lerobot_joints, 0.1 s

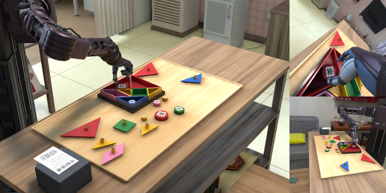R joints 96 66 -122 131 52 -35 33, 392 -146 67, 0 0 -100, 67 74 0, 35, tips 13 7 105, 13 72 105, 6 36 62, -8 34 56, -18 33 50. Torso joints 616. Base. Camera 459 -1608 838, 1 86 -51, 100 -2 -1
{"j1.pos": 96.2, "j2.pos": 66.2, "j3.pos": -122.2, "j4.pos": 131.3, "j5.pos": 52.5, "j6.pos": -35.2, "j7.pos": 33.5, "grip.pos": 43, "thumb_x.pos": 12.9, "thumb_y.pos": 6.6, "thumb_z.pos": 104.6, "index_x.pos": 12.6, "index_y.pos": 71.5, "index_z.pos": 105.4, "middle_x.pos": 5.6, "middle_y.pos": 36.4, "middle_z.pos": 61.9, "ring_x.pos": -8.1, "ring_y.pos": 33.7, "ring_z.pos": 55.7, "little_x.pos": -17.5, "little_y.pos": 33.1, "little_z.pos": 49.7, "t1.pos": 615.7, "forward.pos": 0.0, "left.pos": 0.0, "turn_left.pos": 0.0}

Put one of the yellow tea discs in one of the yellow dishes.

{"j1.pos": 97.7, "j2.pos": 65.6, "j3.pos": -122.9, "j4.pos": 128.3, "j5.pos": 56.8, "j6.pos": -33.6, "j7.pos": 29.6, "grip.pos": 37, "thumb_x.pos": 12.9, "thumb_y.pos": 11.6, "thumb_z.pos": 104.6, "index_x.pos": 12.6, "index_y.pos": 66.5, "index_z.pos": 105.4, "middle_x.pos": 5.6, "middle_y.pos": 37.0, "middle_z.pos": 61.2, "ring_x.pos": -8.1, "ring_y.pos": 33.7, "ring_z.pos": 55.7, "little_x.pos": -17.3, "little_y.pos": 33.1, "little_z.pos": 49.9, "t1.pos": 615.8, "forward.pos": 0.0, "left.pos": -0.1, "turn_left.pos": 0.0}
